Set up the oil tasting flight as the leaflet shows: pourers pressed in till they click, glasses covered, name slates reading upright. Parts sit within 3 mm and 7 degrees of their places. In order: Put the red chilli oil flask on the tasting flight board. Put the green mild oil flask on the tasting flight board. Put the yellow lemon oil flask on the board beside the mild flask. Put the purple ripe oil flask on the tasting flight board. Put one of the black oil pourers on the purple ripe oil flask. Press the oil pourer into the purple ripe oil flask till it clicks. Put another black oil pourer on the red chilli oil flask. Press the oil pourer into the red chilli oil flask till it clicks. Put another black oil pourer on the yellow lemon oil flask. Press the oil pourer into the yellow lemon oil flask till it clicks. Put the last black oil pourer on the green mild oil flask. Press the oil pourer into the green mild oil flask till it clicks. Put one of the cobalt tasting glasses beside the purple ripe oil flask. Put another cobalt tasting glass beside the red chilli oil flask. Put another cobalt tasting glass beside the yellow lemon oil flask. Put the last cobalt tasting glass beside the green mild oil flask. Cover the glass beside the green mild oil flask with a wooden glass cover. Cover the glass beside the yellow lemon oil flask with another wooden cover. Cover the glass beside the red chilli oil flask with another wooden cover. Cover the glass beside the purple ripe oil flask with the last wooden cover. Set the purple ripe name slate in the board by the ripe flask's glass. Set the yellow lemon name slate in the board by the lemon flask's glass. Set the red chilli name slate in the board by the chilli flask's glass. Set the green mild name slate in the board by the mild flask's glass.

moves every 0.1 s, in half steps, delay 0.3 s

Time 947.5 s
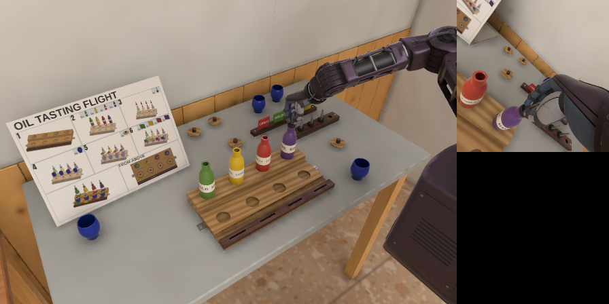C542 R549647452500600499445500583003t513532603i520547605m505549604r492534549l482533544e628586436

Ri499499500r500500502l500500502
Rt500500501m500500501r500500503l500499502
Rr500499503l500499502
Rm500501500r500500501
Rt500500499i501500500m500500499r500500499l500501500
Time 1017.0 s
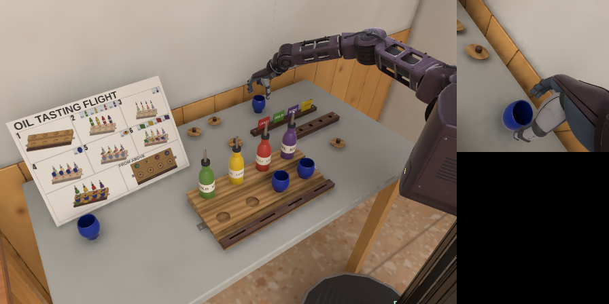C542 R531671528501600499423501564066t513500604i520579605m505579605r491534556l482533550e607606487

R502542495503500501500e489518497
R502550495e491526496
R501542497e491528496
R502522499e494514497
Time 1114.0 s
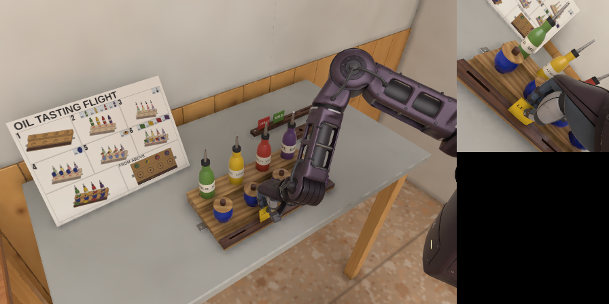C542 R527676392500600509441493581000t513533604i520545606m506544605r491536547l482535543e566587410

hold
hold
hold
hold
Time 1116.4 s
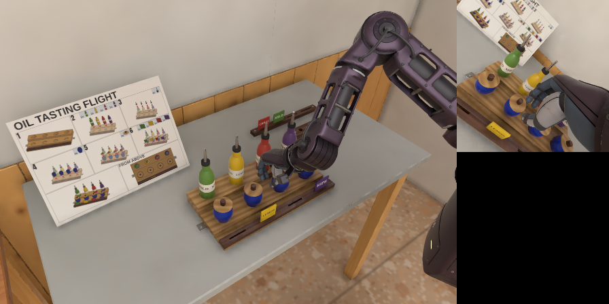C542 R526651397493600505443492581017t513524604i520555605m505554605r492534553l481533548e580569416

R477466602499500498500r500500501l500500501e539520540
R481480607499502498500e533536546
R487496608e528550549
R492504610501502497500e526552545
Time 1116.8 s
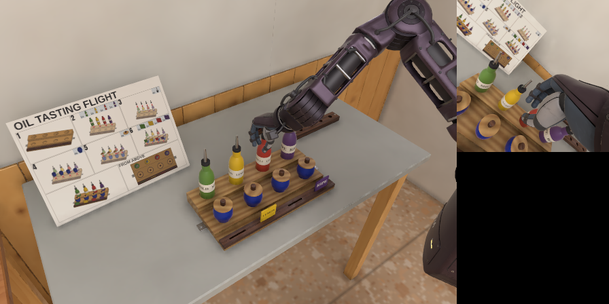C542 R521637414494600504443494582017t513524604i520555605m505554605r492534555l482533549e591564422

R498514609l500499500e524556542
R504522606499500498500e524556537
R510530605
R516534604500502500500
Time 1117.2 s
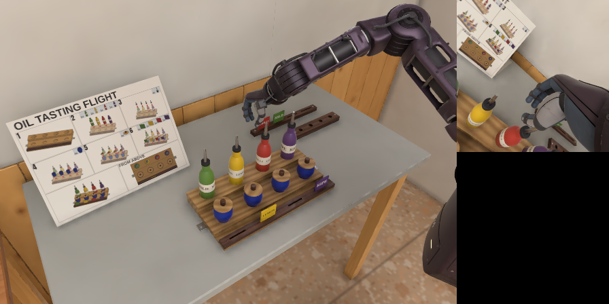C542 R518635436496600503444496583017t513524604i520555605m505554605r492534556l482533550e597573431

R521540600500502500500
R523544596
R526550593501500497500
R530554588
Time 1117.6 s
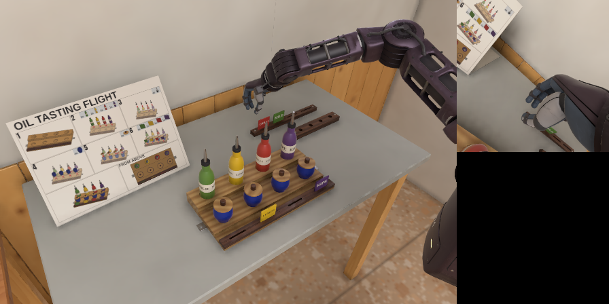C542 R520641459498600502444497583017t513524604i520555605m505554605r492534556l482532550e601583437

R534560586500502500500
R535564581500502500500
R533568568
R528568553
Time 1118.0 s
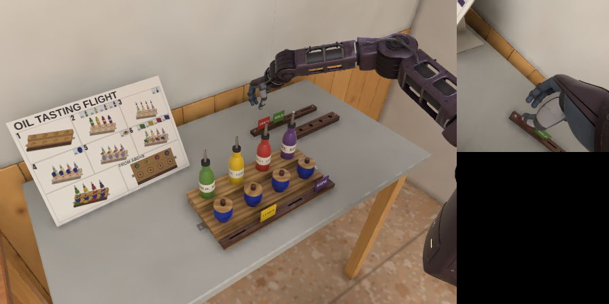C542 R525651479500600501444499583017t513524604i520555605m505554605r492534556l482532550e603593440

R517560532500500500500
R507548514
R501526502
hold
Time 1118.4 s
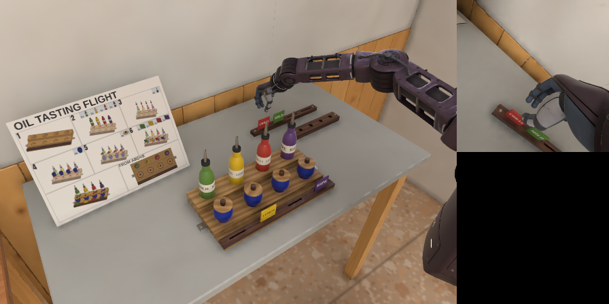C542 R532665493500600500445500584017t513524604i520555605m505554605r492534556l482532550e602603441

hold
hold
hold
hold
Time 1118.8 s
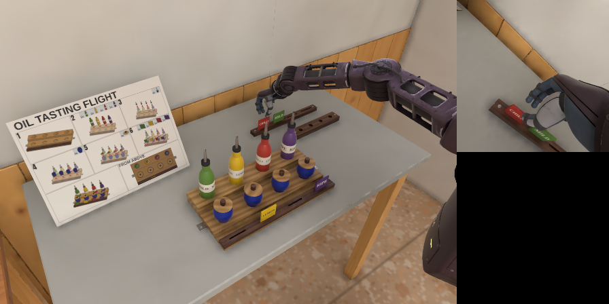C542 R533672496500600500445500584017t513524604i520555605m505554605r492534556l482532550e601608441

R500496496
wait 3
R503514496500502500500
R504530495500504500500
R503536496
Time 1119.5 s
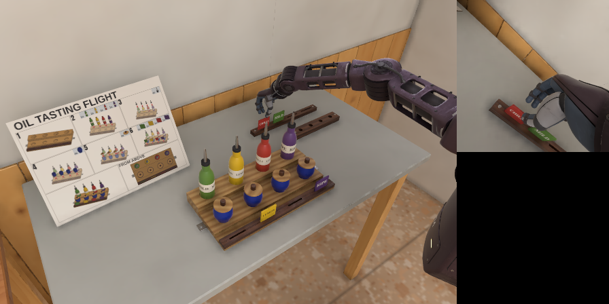C542 R533671496500600500445500584017t513524604i520555605m505554605r492534556l482532550e601608441

R501530497
R500516496
hold
R503498496
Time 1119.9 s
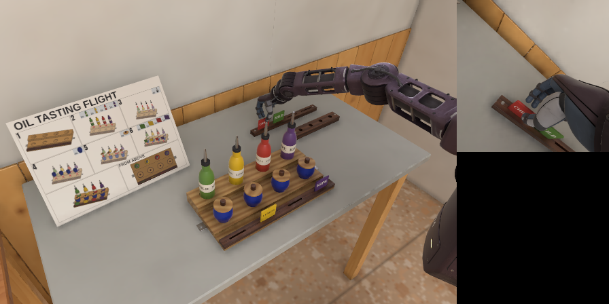C542 R533677496500600500447500585017t513524604i520555605m505554605r492534556l482532550e600611440

hold
hold
Rt500504500i500495500m500496500
hold
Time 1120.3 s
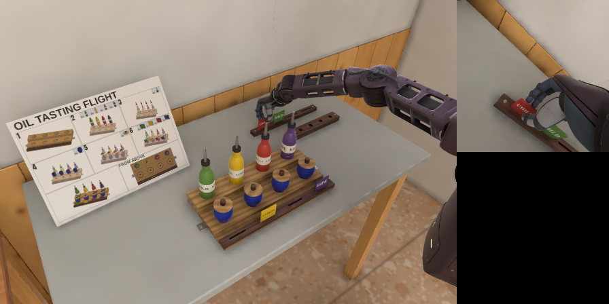C542 R534679495500600500447500584017t513524604i520555605m505554605r492534556l482532550e599612440

Ri500495500m500496500
Rt500503500i500495500m500495500
Ri500495500
Rt500503500i499495500m500495500
Rt500503501i499495500m500495500
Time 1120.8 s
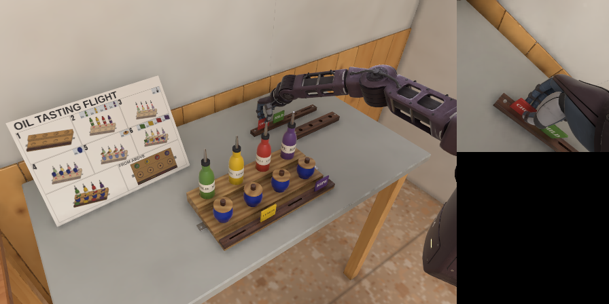C542 R534678495500600500447500585010t513528604i520550605m505550605r492534556l482532550e599612440

Rt500503501m500495500
Rt500502499i500498499m500499499
Rt501508497i499496498m500498498r500500498l501501499
Rt501513494i498494497m499496496l501500498
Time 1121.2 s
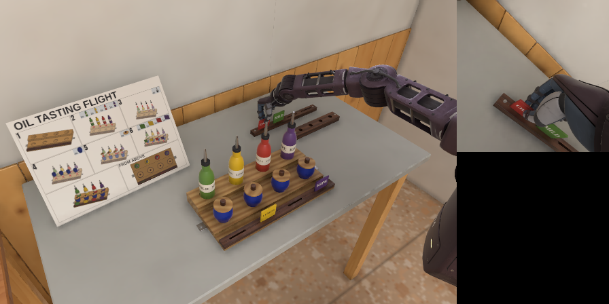C542 R534678495500600500447500585002t513530604i520545606m505545605r492534556l482532550e599612440

Rm499495497r500500497
R501494497t501513495i498492497m499494497l501500498
R501486497r500500498l501500498
R501484497t502512496r500500498
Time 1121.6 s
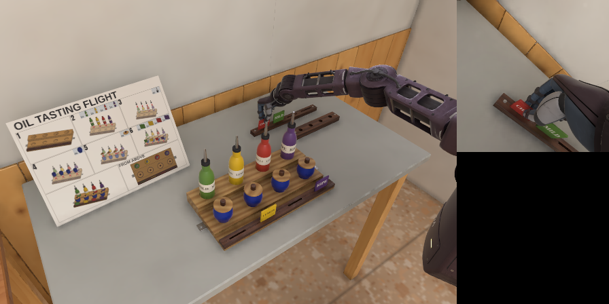C542 R534679495500600500447500585000t513531604i520544606m505544605r492534554l482533549e599612440

R501488497r500500498l500500498
hold
Rr500500498l500500498
hold
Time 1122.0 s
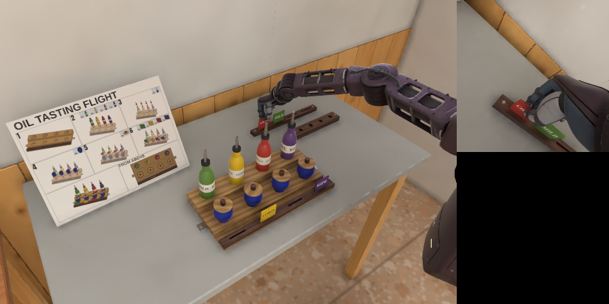C542 R534677495500600500447500585000t512532604i519543605m504544604r492534552l483533547e600611440

R500494496
R500474496m500495498r500501498l500501499
R503448496
R504418495501500497500
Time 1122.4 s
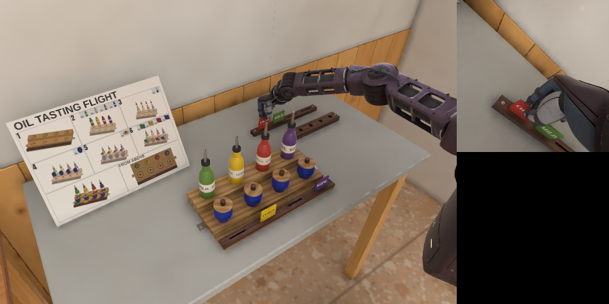C542 R534676495500600500447500585000t513531604i519543605m504544604r492533550l482533544e600611440

R510398493e524440508
R520394483501500497500e539432509
R536400474501502497500
R556416460503502496500
